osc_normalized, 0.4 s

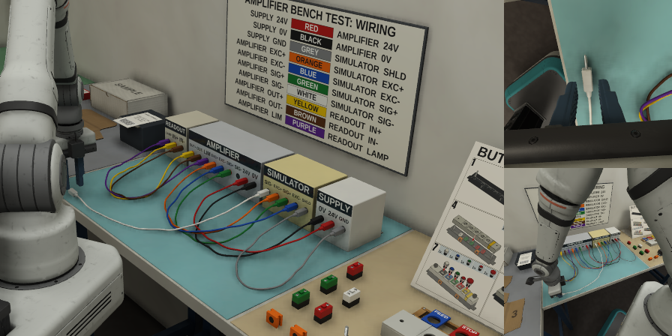R 472 213 35, 0 -1 -100, 86 -50 0, 24. Base. Camera -719 -658 700, 86 31 -40, 35 -94 4

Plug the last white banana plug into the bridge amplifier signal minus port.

[0.000, 0.002, -0.093, 0.013, 0.002, 0.000, 0.57, 0.000, 0.000, 0.000]
